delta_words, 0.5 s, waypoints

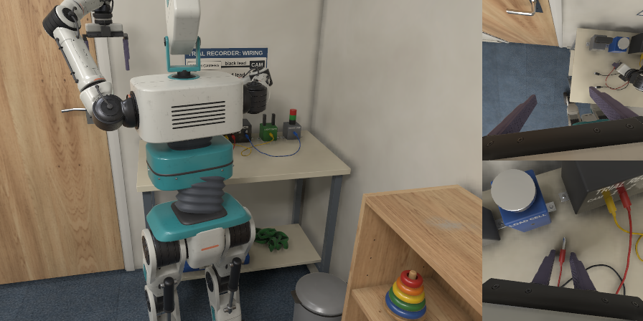R -175 684 1659, 7 97 25, 96 0 -26, 36. L -513 280 1497, 0 100 0, 90 0 43, 128. Base. Camera 701, 1 41 91, 100 -2 0

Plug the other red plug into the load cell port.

R up 4 close 36 B500500500
